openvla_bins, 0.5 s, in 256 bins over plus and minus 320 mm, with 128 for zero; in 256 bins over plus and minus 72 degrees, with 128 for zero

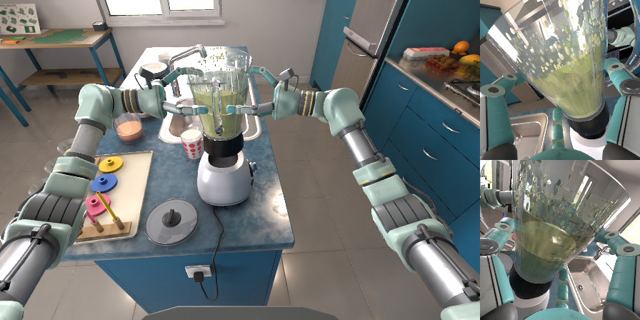R 0 -163 591, -97 -16 20, 26 -58 77, 123, tips 0 -80 144, 50 44 145, -49 37 146. L -101 -163 594, 98 -11 18, 21 59 -78, 121, tips 0 80 145, 46 -44 146, -50 -36 146. Base. Head 0 43. Camera 643, 0 -73 -69

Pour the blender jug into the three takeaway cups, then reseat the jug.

128 128 128 128 128 128 192 128 128 128 128 128 128 128 128 128 128 128 128 128 128 128 189 128 128 128 128 128 128 128 128 128 128 128 128 128 128
